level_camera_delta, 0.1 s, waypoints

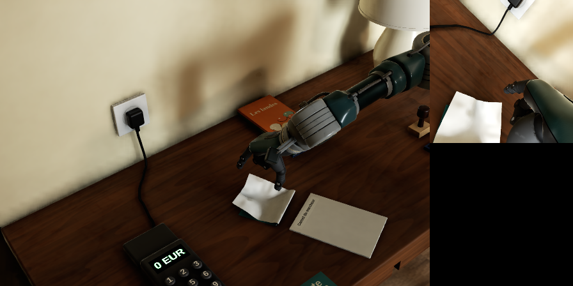R 64 804 888, -2 100 2, -71 -3 70, 50, tips 13 13 124, 22 114 120, 6 43 73, -9 40 65, -21 39 58. Camera 1758, -3 62 78, 100 6 0

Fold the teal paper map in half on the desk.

R497499496499482499501t500500500i500499500m500500500r500500500l500500500
